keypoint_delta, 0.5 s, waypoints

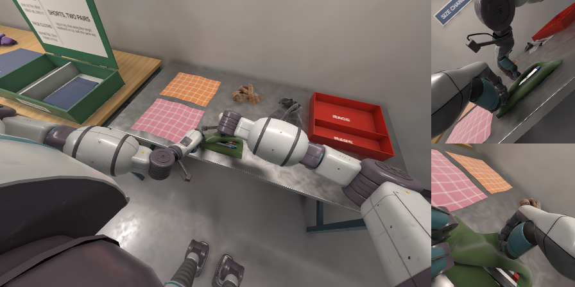R 42 652 486, 0 100 3, 8 -3 100, 1, tips 23 50 149, 29 69 152, 6 75 153. L -76 616 397, 15 87 47, -49 47 -73, 0, tips 21 -56 150, 32 -64 153, 6 -65 153. Base. Head 24 57. Camera 670, 0 84 54, 100 0 0

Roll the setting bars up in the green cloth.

R500500494500500507500500498t500506499i500494499m500495500 L500500500t504478489i497516492m501507497 E500500
